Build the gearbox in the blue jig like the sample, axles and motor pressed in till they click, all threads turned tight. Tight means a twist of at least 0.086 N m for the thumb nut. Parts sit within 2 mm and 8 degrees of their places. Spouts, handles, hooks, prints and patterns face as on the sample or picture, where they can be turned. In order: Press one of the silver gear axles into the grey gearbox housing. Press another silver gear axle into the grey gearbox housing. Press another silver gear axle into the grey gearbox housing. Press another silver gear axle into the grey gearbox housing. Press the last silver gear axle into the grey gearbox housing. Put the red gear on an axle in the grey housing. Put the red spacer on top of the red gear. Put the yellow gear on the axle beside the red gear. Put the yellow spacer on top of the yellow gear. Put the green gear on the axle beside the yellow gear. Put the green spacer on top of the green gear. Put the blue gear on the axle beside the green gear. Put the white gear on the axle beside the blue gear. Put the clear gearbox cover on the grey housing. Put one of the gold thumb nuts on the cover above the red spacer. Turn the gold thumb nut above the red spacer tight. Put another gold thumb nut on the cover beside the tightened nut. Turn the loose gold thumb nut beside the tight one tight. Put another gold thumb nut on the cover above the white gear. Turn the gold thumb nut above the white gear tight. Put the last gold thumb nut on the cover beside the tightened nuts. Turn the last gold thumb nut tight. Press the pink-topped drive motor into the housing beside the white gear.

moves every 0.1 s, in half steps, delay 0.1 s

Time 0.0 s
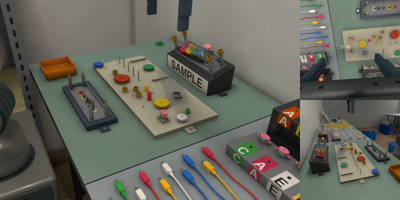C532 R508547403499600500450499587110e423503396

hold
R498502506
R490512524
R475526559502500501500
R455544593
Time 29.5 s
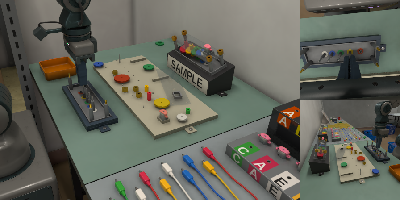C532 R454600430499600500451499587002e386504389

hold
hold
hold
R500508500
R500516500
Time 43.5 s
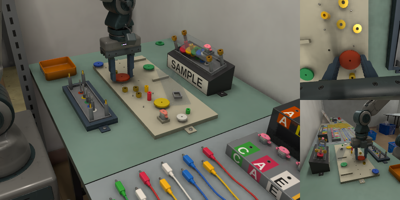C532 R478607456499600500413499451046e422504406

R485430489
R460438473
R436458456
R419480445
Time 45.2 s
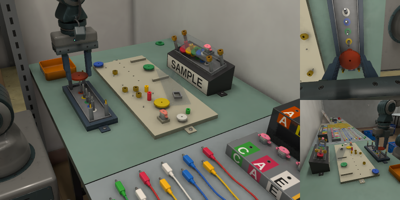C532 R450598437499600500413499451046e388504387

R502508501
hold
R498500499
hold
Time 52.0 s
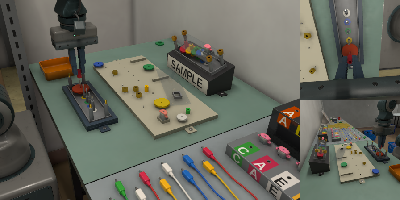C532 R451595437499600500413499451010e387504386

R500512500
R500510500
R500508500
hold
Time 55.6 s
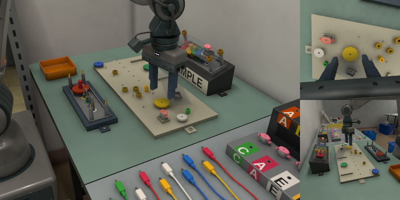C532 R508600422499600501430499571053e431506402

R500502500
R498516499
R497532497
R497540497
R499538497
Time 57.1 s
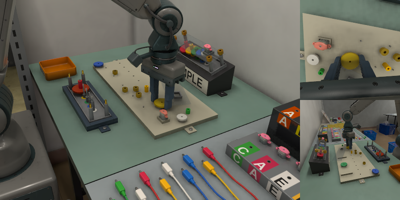C532 R508609421499600501430499571040e434507403

R500464500
R491440501
R478428503500498500500
R456438507500482500500
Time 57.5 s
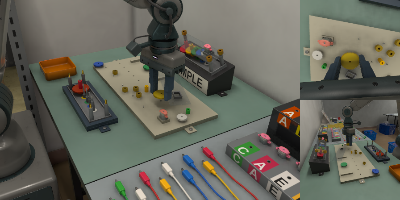C532 R507600421499600501429499571040e431506402

R436460511498464499500
R422482513498448499500
R417494515499440502500
R418500514499434502500
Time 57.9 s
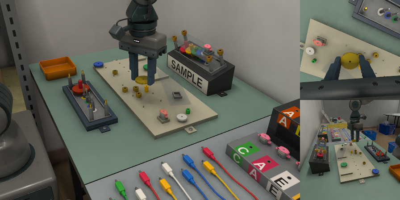C532 R493593424500600500412500548040e417503399

R420500514499432502500
R418500514500430500500
R418500514502432501500
R418500514502434501500
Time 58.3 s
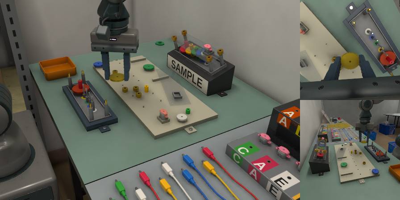C532 R476593426500600500400500501040e403502394

R420500514499436502500
R424504513499442502500e447508477
R434508510500450500500
R451516507500470500500
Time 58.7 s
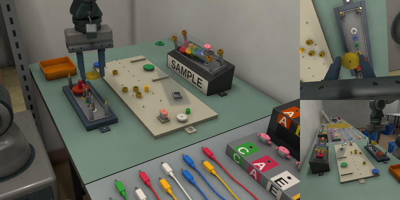C532 R460593429499600500409499458040e391503388

R471520505
R489516503
hold
R500500500
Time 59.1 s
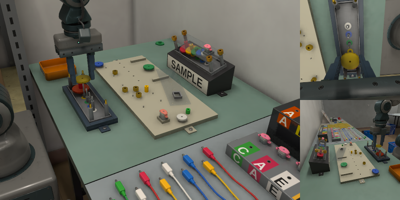C532 R454597430499600500413499450040e387504386

hold
R500500500
R500506500
R500512500
R500512500
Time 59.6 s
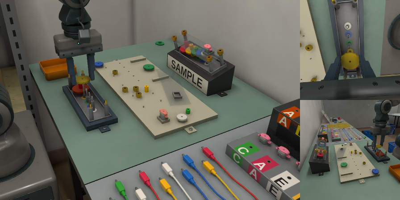C532 R454597430499600500413499451040e387504386

R500510500
R500506500
hold
hold
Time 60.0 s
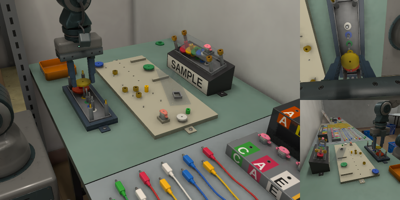C532 R454599430499600500413499451040e388504386

R501516498
R501532498
R500536500
R500528500
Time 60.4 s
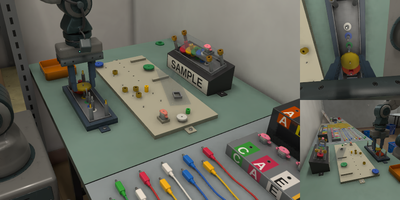C532 R454603430499600500413499451040e389503387

R500516500
R500506500500500500510
R500500500500500500508
R500500500
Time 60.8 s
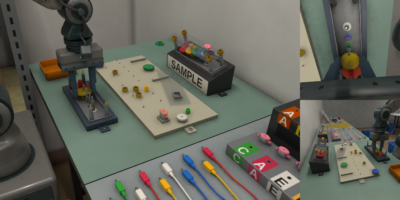C532 R454606430499600500413499451049e392503388

hold
R500498500
R500484500
R500466500
R506444502
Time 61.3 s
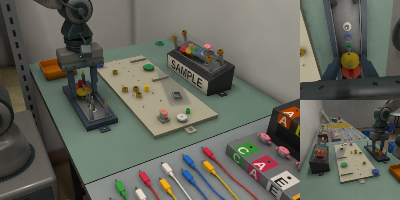C532 R455605430499600500413499451048e391503388

R520432504
R551448512500494500500
R581476517500490500475
R600498524500488500500
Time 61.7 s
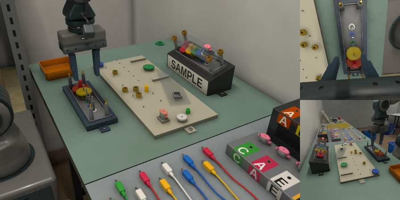C532 R461593431499600500414500448048e394503389

R604504523500486500500
R606506524500484500500
R604508523500482500500
R594516522501484498500
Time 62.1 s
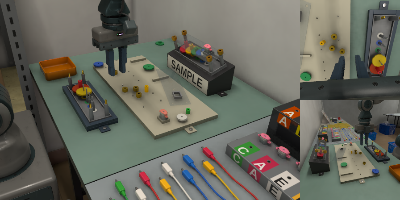C532 R480593436499600500419499441023e409502397

R578524519501484498500
R553530513501486498500
R527528507501488498500
R508518502500492500500
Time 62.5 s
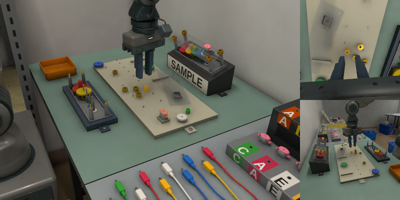C532 R497598440499600500427499432023e425504404

hold
hold
hold
R500514500
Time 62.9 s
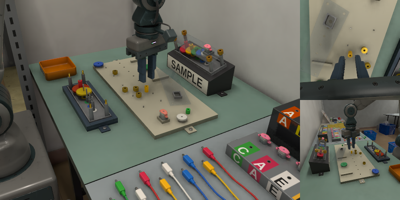C532 R498600440499600500429499430023e427505405

R500530500
R500538500
R500532500
R500522500
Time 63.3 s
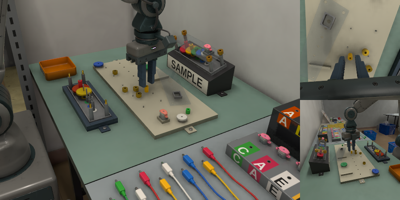C532 R498605440499600500429499430023e428505406

hold
hold
R500500500501500498477
hold
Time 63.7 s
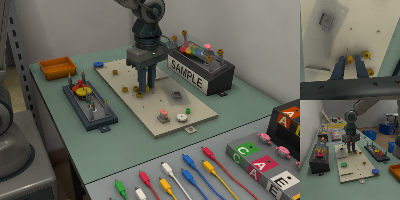C532 R498608440499600500429499430023e430506407

hold
hold
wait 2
R500484500
R498466499
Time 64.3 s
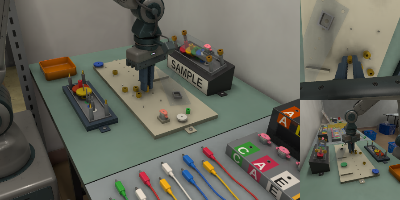C532 R498608440499600500429500430010e429506406

R492442498
R481430494
R453438489499506502500
R425458484499512502500
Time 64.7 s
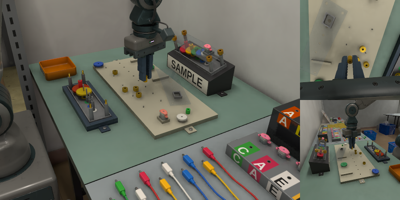C532 R496598439500600500429500430010e424504404

R406480480500516500500
R398492478500520500500
R398498478499522502500
R400500478499520502500
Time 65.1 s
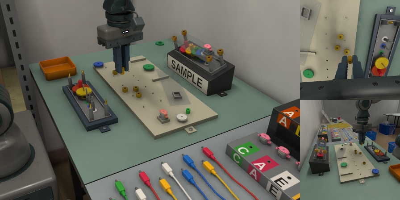C532 R478592436500600500422500438010e406502396

R406504480499518502500
R416510481500516500500
R443518488500510500500
R466522493
